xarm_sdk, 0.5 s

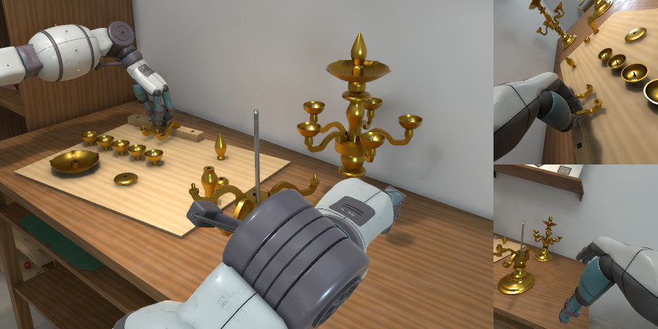R 603 -498 277, 29 43 -86, 88 23 41, 119, tips 21 -14 152, 30 130 154, 6 130 155. L 811 604 61, 14 4 -99, -42 91 -2, 3, tips 21 -46 153, 33 -69 155, 9 -70 154. Base. Camera 236 -939 664, 44 79 -42, 86 -50 -3
right.set_servo_cartesian([602.6, -497.6, 277.2, 154.3, -18.2, 113.3])
right.set_gripper_position(850)
right.move_thumb(21.3, -13.6, 151.9)
right.move_index(29.9, 129.6, 153.6)
right.move_middle(5.7, 130.3, 154.5)
left.set_servo_cartesian([810.7, 603.5, 61.0, -178.6, 8.3, -155.0])
left.set_gripper_position(20)
left.move_thumb(21.3, -46.1, 153.2)
left.move_index(33.3, -69.1, 155.1)
left.move_middle(8.7, -69.7, 154.2)
base.move(0.0, 0.0, 0.0)

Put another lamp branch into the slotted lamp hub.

right.set_servo_cartesian([602.6, -497.5, 277.3, 154.3, -18.2, 113.3])
right.move_thumb(21.2, -13.5, 151.9)
right.move_index(30.0, 129.5, 153.6)
left.set_servo_cartesian([810.4, 603.9, 97.6, -178.7, 8.3, -155.1])
left.set_gripper_position(0)
left.move_thumb(22.6, -61.6, 148.3)
left.move_index(31.6, -60.3, 152.1)
left.move_middle(8.2, -63.6, 151.3)
base.move(0.0, -0.1, 0.0)
